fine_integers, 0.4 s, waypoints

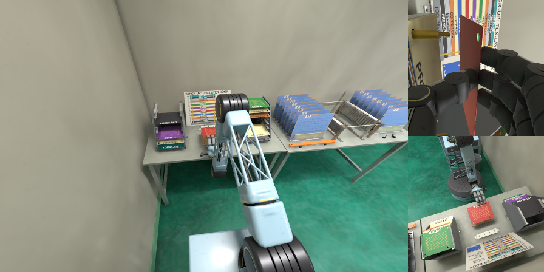R 807 50 113, 100 1 10, -10 -1 100, 0, tips 0 -8 174, 30 10 177, 0 10 178, -30 10 178. Base. Head -6 43. Camera 23 195 877, 73 -8 -68, -11 -99 0
80701,4959,11322,11366,11392,12670,0,0,-785,17416,3034,989,17747,0,963,17803,-3034,965,17789,0,0,0,-1103,7511

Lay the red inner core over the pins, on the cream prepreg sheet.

80814,5123,10995,11364,11391,12673,0,0,1522,16113,3034,-702,16947,0,-782,16959,-3034,-717,16991,7,1,0,-1094,7516
